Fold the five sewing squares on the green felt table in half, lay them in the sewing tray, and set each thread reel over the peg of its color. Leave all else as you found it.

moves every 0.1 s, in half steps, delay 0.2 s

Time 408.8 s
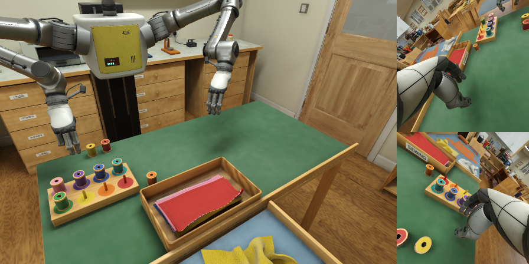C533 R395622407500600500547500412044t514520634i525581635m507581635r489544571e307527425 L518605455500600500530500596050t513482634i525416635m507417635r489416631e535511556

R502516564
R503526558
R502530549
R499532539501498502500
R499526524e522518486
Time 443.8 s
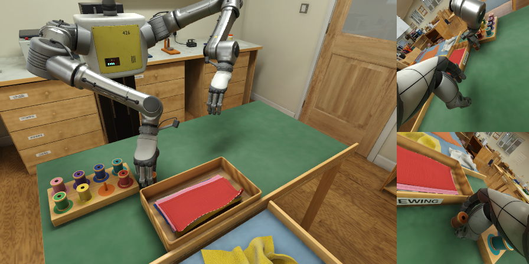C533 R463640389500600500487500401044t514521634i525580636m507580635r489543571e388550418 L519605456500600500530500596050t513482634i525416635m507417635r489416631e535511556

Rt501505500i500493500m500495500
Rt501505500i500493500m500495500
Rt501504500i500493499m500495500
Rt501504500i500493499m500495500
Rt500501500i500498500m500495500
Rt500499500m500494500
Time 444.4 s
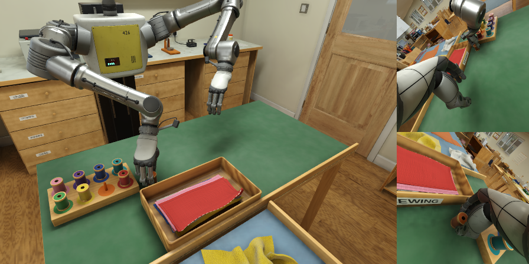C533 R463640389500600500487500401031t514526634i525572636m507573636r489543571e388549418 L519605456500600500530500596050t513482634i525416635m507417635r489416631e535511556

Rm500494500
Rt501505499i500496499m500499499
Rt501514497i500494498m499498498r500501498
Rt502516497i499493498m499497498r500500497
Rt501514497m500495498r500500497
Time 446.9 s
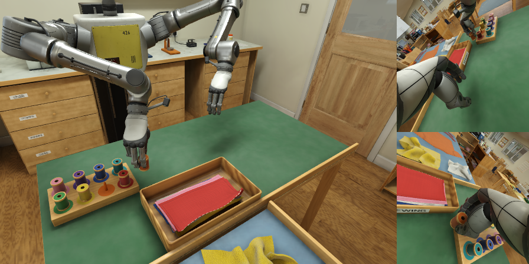C533 R457619387500600499499499400026t515527634i525570636m506568635r489547560e377536416 L519605456500600500530500596050t513482634i525416635m507417635r489416631e535511556

R454494478500472500500t501517496
R454498478500472500500t501517496
R453498481500472500500t500517496
R453498481502472499500t500517496m500494498
R455498479502470499500t500518495
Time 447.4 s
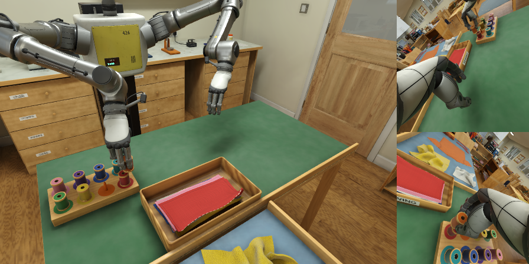C533 R446616381500600500525500403026t515527634i525570636m506568635r489547560e360533413 L519605455500600500530500596050t513482634i525416635m507417635r489416631e535511556

R454498478500470500500t500518495
R451500477500472500500t500518496
R455506479500478500500t500517496
R463516484502484499500t500517496
R473522489t500517495
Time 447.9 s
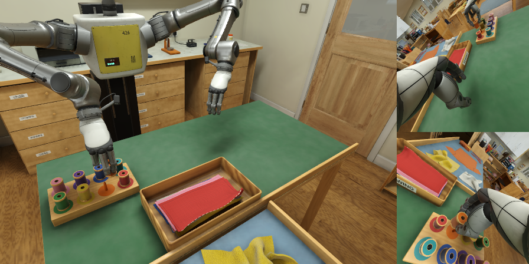C533 R434617375500600500549500413026t515528634i525570636m507568635r489547560e343533413 L518605455500600500530500596050t513482634i525416635m507417635r489416631e535511556

R484520494t500517495
R492514498t500517495
Rt500517496
R499500503t500517496
Rt500517496
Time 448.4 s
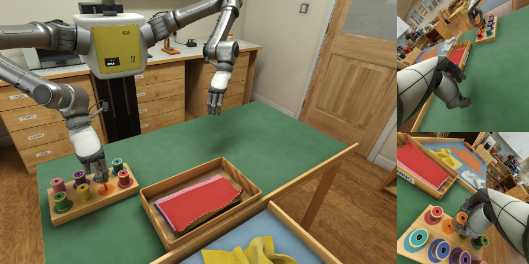C533 R429621372500600500554500416026t515528634i525570636m507568635r489547560e337536413 L518605455500600500530500596050t513482634i525416635m507417635r489416631e535511556

Rt500517496
Rt500517496
Rt500517496
R499498503500498500500t499517496
R501500502t499517496
R501502502497498499500t499518495
R501504502t499518495
R499506503500500500500t499518495
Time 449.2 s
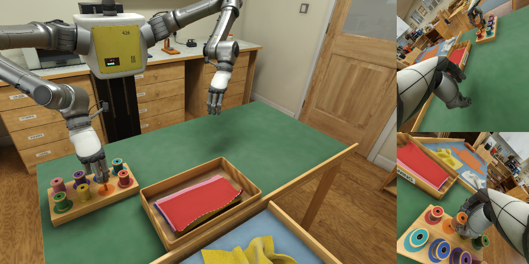C533 R429622372500600500554500416026t515527634i525570636m507568635r489547560e337536413 L518605455500600500530500596050t513482634i525416635m507417635r489416631e535511556

R499506503t499517496
R499508503t499517496
R499508503t499517495
R498508501t499517495e511504498
R498508501t499517495m500495498e511504498
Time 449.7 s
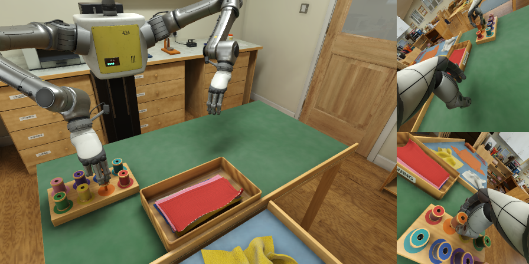C533 R430624372500600500555500416026t515527634i525570636m507568635r489547560e338537413 L518605455500600500530500596050t513482634i525416635m507417635r489416631e535511556

R499508503t499517496e511506498
R499510503t499517496
R499508503t499517496
R499508503t499517495
R499508503t499517495
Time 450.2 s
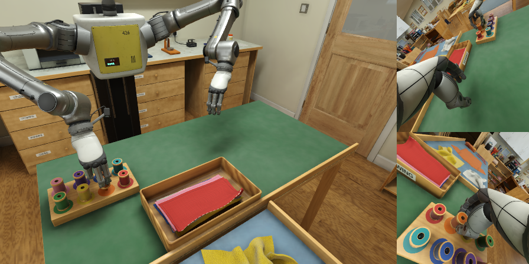C533 R430627372500600500555500416026t515527634i525570636m507568635r489547560e339538413 L518605455500600500530500596050t513482634i525416635m507417635r489416631e535511556

R498508501t498517495
R498508501t498517496
R498508501t498517496
R499508503t498517496
R499508503t498517495
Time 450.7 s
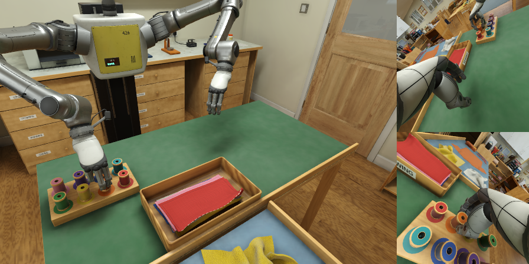C533 R430629372500600500555500416026t515527634i525570636m507568635r489547560e339540412 L518605455500600500530500596050t513482634i525416635m507417635r489416631e535511556

R499508503t498517495
R498508501t498517495
R498506501t498517496
Rt498517496
R499502503t498517496
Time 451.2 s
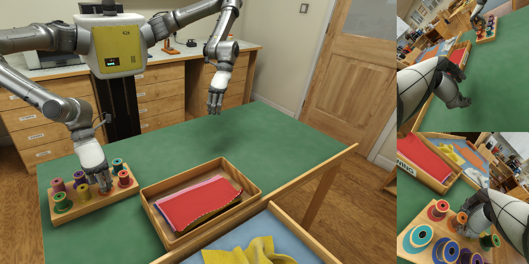C533 R430632372500600500555500416026t515527634i525570636m507568635r489547560e340541412 L518605455500600500530500596050t513482634i525416635m507417635r489416631e535511556

Rt498517496
R498498501t498518496
Rt498518496
Rt498518496
Rt498518495
Rt498518495
Rt498518495
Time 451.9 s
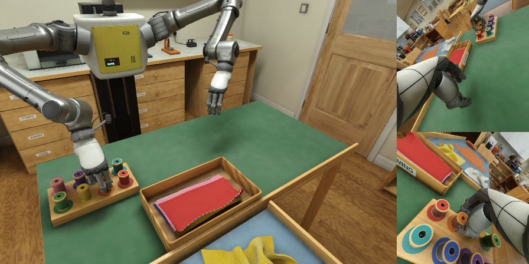C533 R430632372500600500555500416026t515527634i525570636m507568635r489547560e340541412 L518605455500600500530500596050t513482634i525416635m507417635r489416631e535511556

R499500503t498515496i499491497m500496499
Rt499506499i500496499m500498500
Rt500499500i500501500m500500499
Rm500501500
Ri499501500
Rt500499500i500501500m500501500
Rt500498500i500502500m500502500
Rt499495500i500507500m500507500r500499502
Rt499494500i500508500m500510500r500498506
